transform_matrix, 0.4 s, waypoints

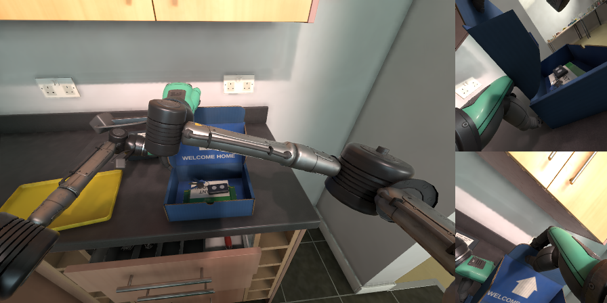R 559 63 263, 67 -1 -74, 74 -3 67, 0, tips 14 38 124, 24 50 126, 3 51 124, -10 41 58, -22 41 53. L 598 77 48, 1 -50 -87, -7 86 -50, 59, tips 15 -9 124, 24 -83 125, 6 -84 125, -10 -40 66, -22 -39 59. Base. Head -6 33. Camera 118 -9 464, 80 -9 -60, -10 -99 1
right matrix: 0.032 0.743 0.668 0.559 0.999 -0.031 -0.013 0.063 0.011 0.668 -0.744 0.263; gripper: 0.000; thumb: 0.014 0.038 0.124; index: 0.024 0.050 0.126; middle: 0.003 0.051 0.124; ring: -0.010 0.041 0.058; little: -0.022 0.041 0.053
left matrix: -0.997 -0.071 0.011 0.598 -0.067 0.864 -0.499 0.077 0.025 -0.499 -0.867 0.048; gripper: 0.059; thumb: 0.015 -0.009 0.124; index: 0.024 -0.083 0.125; middle: 0.006 -0.084 0.125; ring: -0.010 -0.040 0.066; little: -0.022 -0.039 0.059
base: 0.000 0.000 0.000
head: -0.105 0.572

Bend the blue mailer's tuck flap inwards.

right matrix: 0.030 0.535 0.844 0.551 1.000 -0.019 -0.024 0.062 0.003 0.845 -0.536 0.250; thumb: 0.020 0.073 0.106; index: 0.019 0.032 0.117; middle: 0.005 0.038 0.116; ring: -0.011 0.042 0.056; little: -0.021 0.041 0.052
left matrix: -0.997 -0.070 0.015 0.599 -0.068 0.864 -0.498 0.077 0.021 -0.498 -0.867 0.048; thumb: 0.015 -0.010 0.124; index: 0.024 -0.084 0.125; ring: -0.010 -0.041 0.066; little: -0.021 -0.039 0.059
